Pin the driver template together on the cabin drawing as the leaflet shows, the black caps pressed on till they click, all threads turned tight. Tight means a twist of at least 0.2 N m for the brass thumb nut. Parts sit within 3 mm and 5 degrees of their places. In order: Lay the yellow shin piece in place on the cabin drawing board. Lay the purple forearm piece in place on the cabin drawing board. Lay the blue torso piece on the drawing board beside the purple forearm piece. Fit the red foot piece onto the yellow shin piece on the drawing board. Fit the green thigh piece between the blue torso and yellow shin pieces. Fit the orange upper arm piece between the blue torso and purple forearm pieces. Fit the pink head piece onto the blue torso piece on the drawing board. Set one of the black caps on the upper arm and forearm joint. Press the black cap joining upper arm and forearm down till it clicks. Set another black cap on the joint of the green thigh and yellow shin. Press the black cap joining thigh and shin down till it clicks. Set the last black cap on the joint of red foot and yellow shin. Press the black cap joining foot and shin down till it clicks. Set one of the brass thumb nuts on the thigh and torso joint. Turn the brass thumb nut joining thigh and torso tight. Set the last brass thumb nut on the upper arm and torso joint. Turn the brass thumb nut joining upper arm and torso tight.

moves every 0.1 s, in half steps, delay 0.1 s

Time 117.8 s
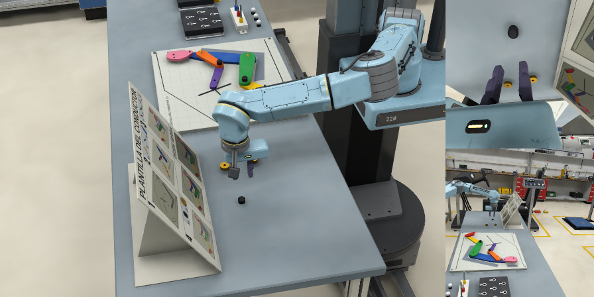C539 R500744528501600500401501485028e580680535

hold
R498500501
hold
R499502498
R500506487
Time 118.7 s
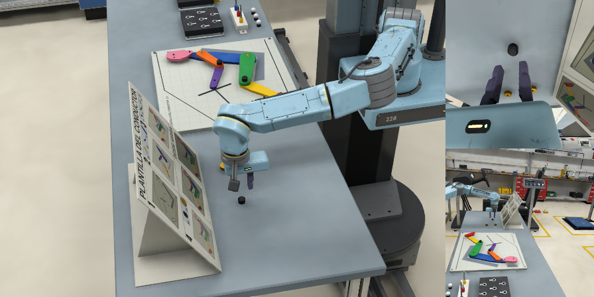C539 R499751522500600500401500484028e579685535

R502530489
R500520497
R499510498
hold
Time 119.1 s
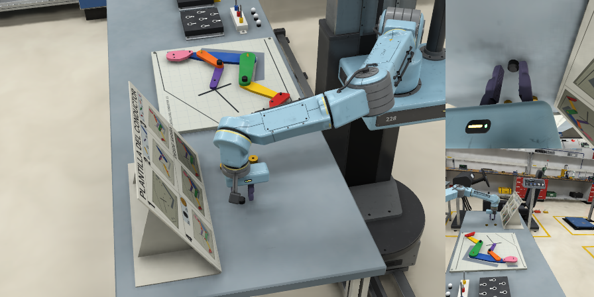C539 R499756519500600500401500485028e578689534

hold
R500500500501500502472
hold
hold
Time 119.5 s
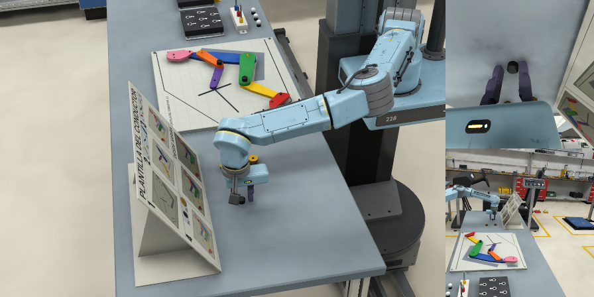C539 R499757519500600500401500485027e578689534

hold
hold
hold
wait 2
R501480502
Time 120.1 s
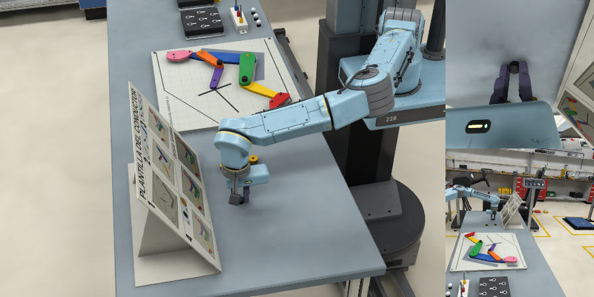C539 R499757519500600500401500485017e578689534

R501456504
R506440521
R514438542e520450500
R524452572e532448499
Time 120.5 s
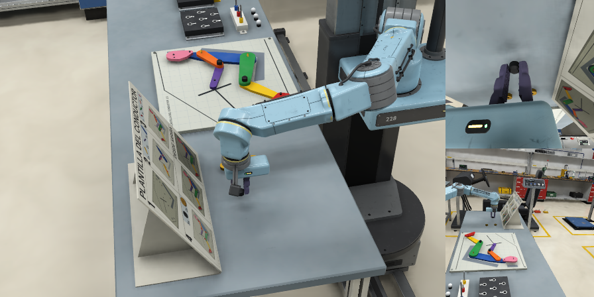C539 R499749521500600500401500484017e580683534

R532472599e533448500
R535490614e527456502
R539498618502500499500e519462506
R539502618e509464508
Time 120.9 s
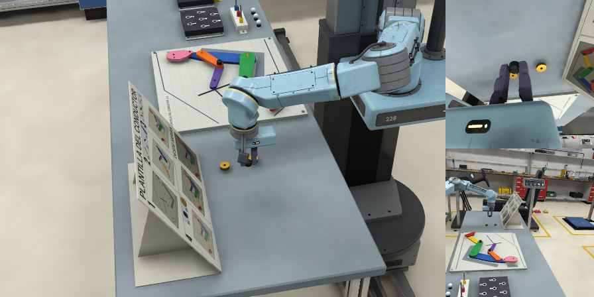C539 R506742541499600500401499484017e586672535

R537502620e500464513
R536502618e492466516
R537502620e484468519
R537500620
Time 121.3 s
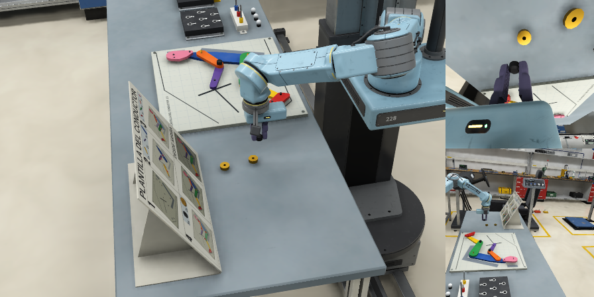C539 R515742566500600500401500484017e587664537

R536500618
R537500620
R537500620e452474536
R536502618
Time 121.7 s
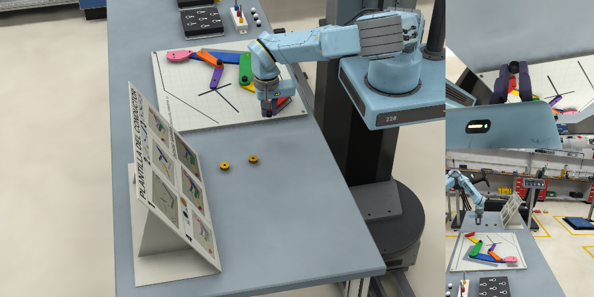C539 R523742592500600500401500484017e580656544

R535502616
R532504599
R526508581
R515514554
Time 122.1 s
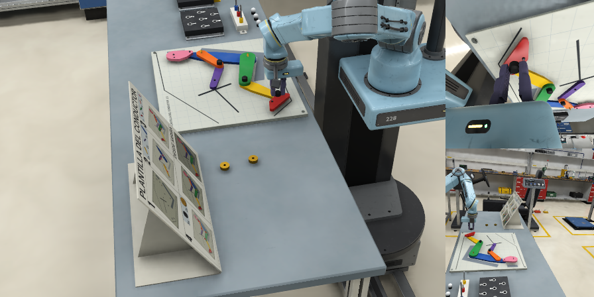C539 R531742616500600500401500484017e567651554

R507516530502500499500
R504512512
hold
hold
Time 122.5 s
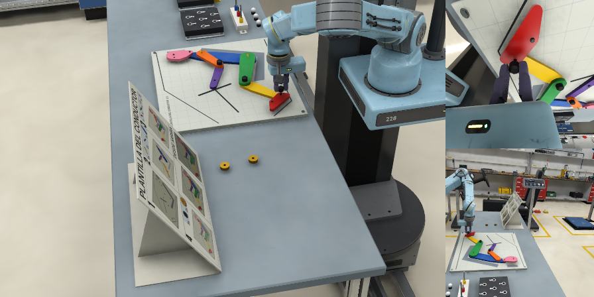C539 R534745624501600500401501484017e561651559

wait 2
R500504500
R500506500501500502500
R500508500
R500508500
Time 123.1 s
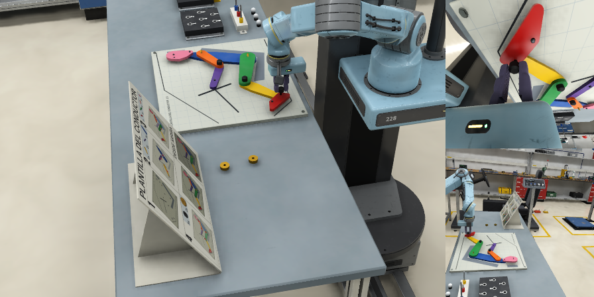C539 R534746624501600500401501484017e561652558

R500508500
R500508500
R500510500
R500512500
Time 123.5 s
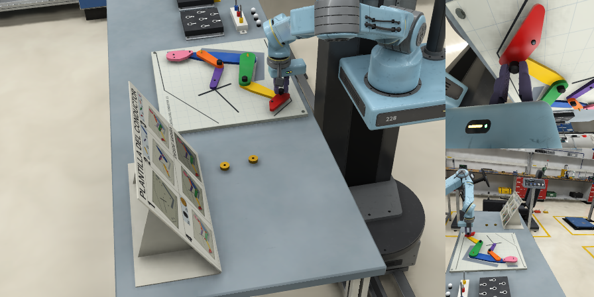C539 R534747624500600501401500484017e560653558

hold
hold
hold
R500500497500500500510
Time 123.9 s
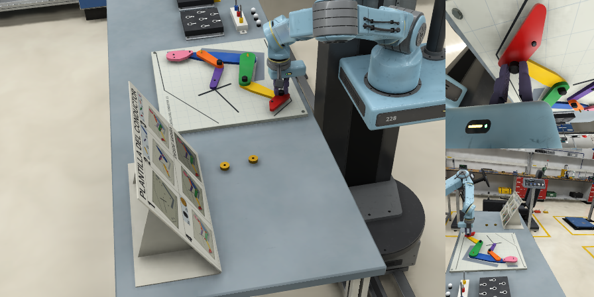C539 R534749624500600501401500484017e559654558

R500500497500500500507
hold
hold
hold
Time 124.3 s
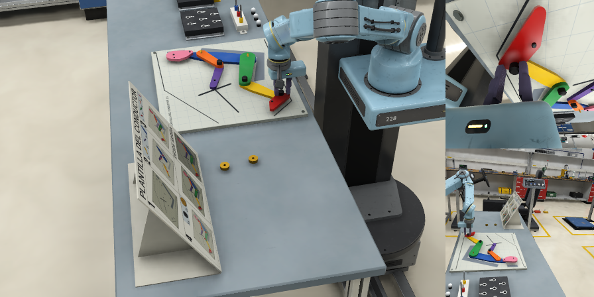C539 R534749623500600501401500484024e560655558

R498496501
R496492501
R497484500
R500478500500500500476
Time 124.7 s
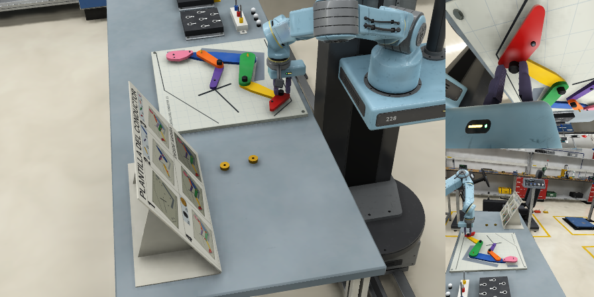C539 R533748624500600501401500484024e560654558

R510484503
R516494505
R512502503
R506506501
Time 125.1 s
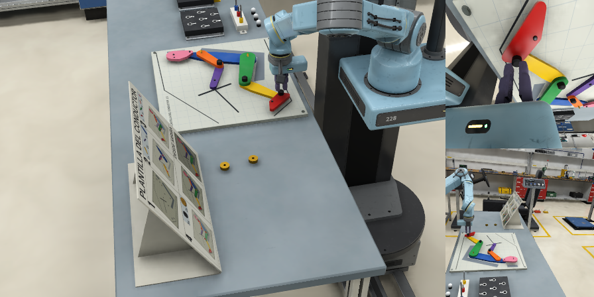C539 R535745624500600501401500484004e562651559

R500512500e492518493
R500516500e491520492
R500518500
R500524500
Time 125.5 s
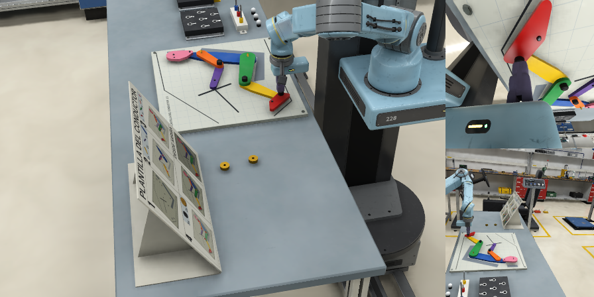C539 R536746624500600501401500484000e561652558

R500526500
R500526500
hold
hold
R501508502500500497530
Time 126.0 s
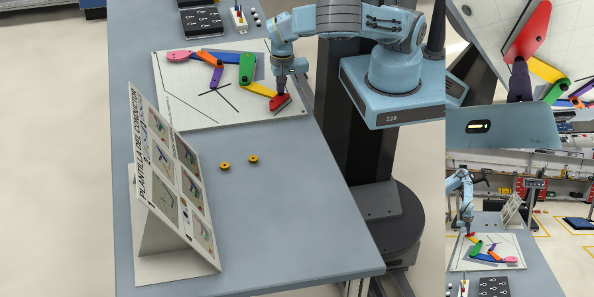C539 R536746624500600501401500484000e561653558

R500490497
R490476477
R478470451
R463480425
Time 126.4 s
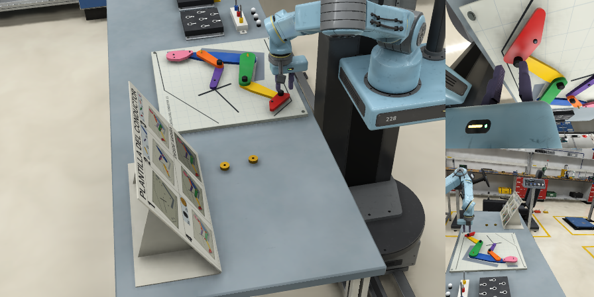C539 R534743621501600501401501484034e563651557

R455492404
R451498394e550530450
R449500393e542534456
R447500390498500501500e537534462
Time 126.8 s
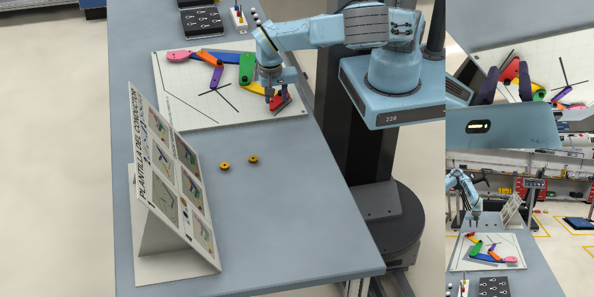C539 R524741600501600501401501484036e575654548

R451500392
R451502392
R453506398498500501500
R458514411
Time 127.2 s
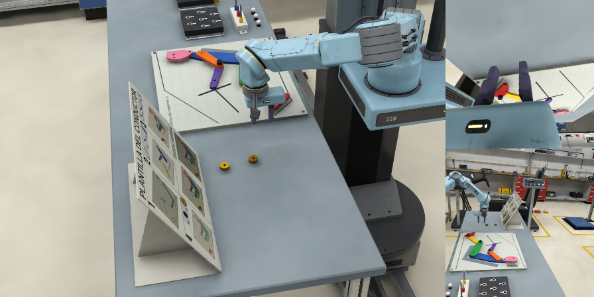C539 R513741577500600501401501485036e581661541

R465522431
R479528458
R491528484e494528492
R498516497e498518494
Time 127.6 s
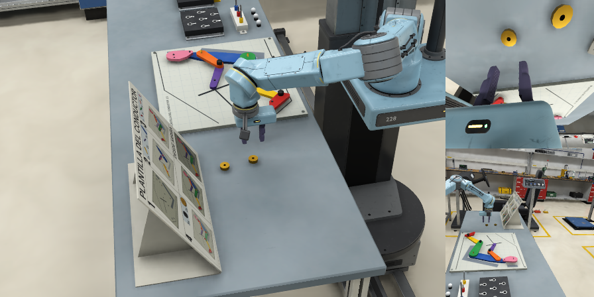C539 R507746564500600501401500485036e581668538

hold
hold
hold
hold
R502508489
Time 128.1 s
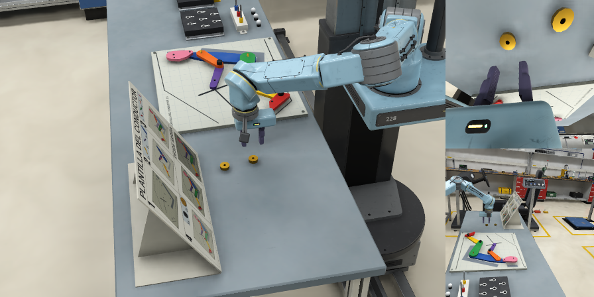C539 R507748564500600500401500485036e580671537

R502516476
R503524470
R502526473
R501528482
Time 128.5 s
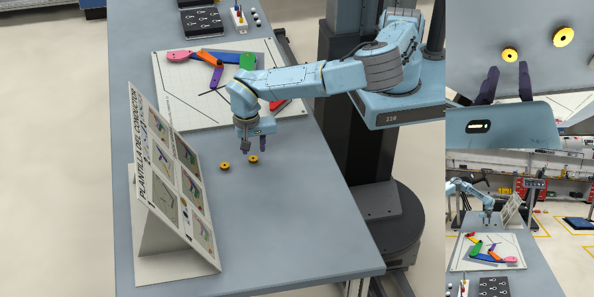C539 R507751559500600501401500484036e582673536

R502528489
R502520496
R502512499
hold
